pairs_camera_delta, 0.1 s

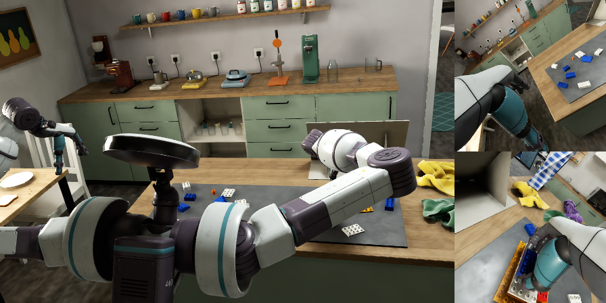R 481 145 1656, 15 90 41, 99 -12 -10, 58, tips 22 18 153, 33 97 154, 9 97 154. L -548 31 1445, 13 90 42, -28 44 -85, 119, tips 21 14 152, 30 -130 154, 6 -130 154. Base. Camera 962, -13 -90 -42

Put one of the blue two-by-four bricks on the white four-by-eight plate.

R: position x=+1 y=+9 z=+4 rotation rx=-0.2 ry=-0.1 rz=+0.1 grip=-15 thumb thumb_x=+2 thumb_y=+33 thumb_z=-7 index index_x=-1 index_y=-16 index_z=-2 middle middle_x=-1 middle_y=-16 middle_z=-4 | L: position x=+1 y=+0 z=+0 rotation rx=+0.0 ry=+0.1 rz=+0.0 index index_x=+0 index_y=+0 index_z=+0 middle middle_x=+0 middle_y=+0 middle_z=+0 | base forward=+0 left=+0 turn_left=+0.0
